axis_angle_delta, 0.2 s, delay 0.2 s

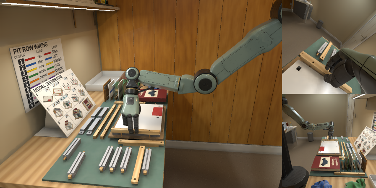R 660 183 74, 0 -2 -100, -22 98 -2, 10, tips 20 42 148, 31 72 150, 8 72 149, -13 51 67. Base. Camera 313 970 581, 34 -87 -36, -93 -36 -3

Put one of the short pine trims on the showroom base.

position: -0.1 0.0 -0.2; rotation: 0.15 -0.06 0.99 0.6; gripper: 0.0; thumb: 0.3 2.0 -0.7; index: -0.2 -1.2 -0.4; middle: -0.1 -1.1 -0.5; ring: 0.0 0.0 0.0
